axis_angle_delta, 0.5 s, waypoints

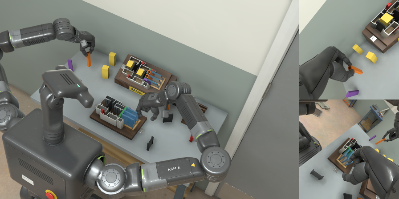R 414 -144 117, -1 1 -100, -19 98 1, 21, tips 15 22 124, 15 71 126, 6 44 74, -10 40 66, -21 39 59. L 561 257 144, 1 0 -100, -98 17 -1, 1, tips 15 -35 124, 17 -58 125, 6 -44 64, -10 -41 57, -21 -41 52. Base. Camera -345 -509 1277, 57 27 -78, 50 -86 7

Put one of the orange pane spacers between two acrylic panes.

right position: 3.9 -11.5 -0.5; rotation: -0.04 -0.01 1.00 16.5; gripper: 1.6; thumb: 0.0 0.2 -0.1; index: 0.0 -0.4 -0.1; middle: 0.0 0.0 -0.1; ring: 0.0 0.0 -0.1; little: 0.0 0.0 0.0
left position: -5.6 -10.5 3.1; rotation: 0.07 -0.12 0.99 4.9; gripper: 0.0; thumb: 0.2 -1.0 -0.3; index: 0.1 0.9 -0.3; middle: 0.0 0.0 0.0; ring: 0.0 -0.1 -0.1; little: 0.0 -0.1 -0.1
base: 0.0 0.0 0.0
